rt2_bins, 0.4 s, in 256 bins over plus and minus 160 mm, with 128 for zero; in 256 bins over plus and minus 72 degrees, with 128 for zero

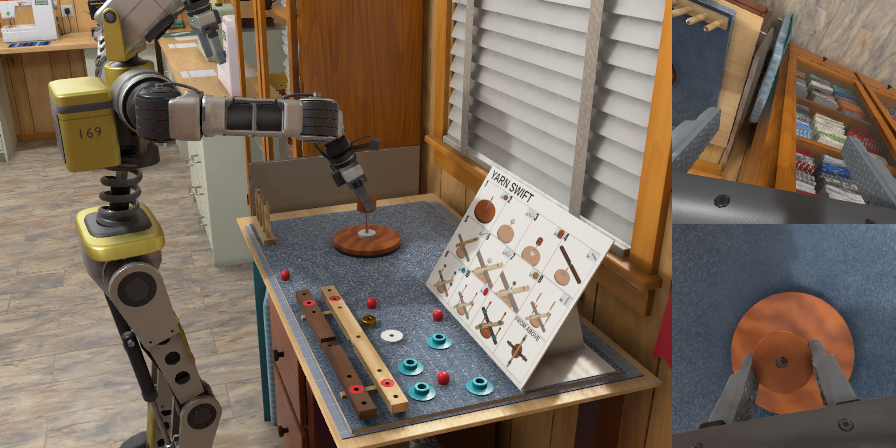R 551 -101 122, 41 -8 -91, -20 -98 0, 44. L 324 340 437, 26 0 -97, 0 100 0, 110. Base. Camera -227 -1614 778, 38 84 -39, 90 -43 -2

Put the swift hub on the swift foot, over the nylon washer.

0 128 128 120 128 128 128 175 128 128 128 128 128 128 0 128 128 128
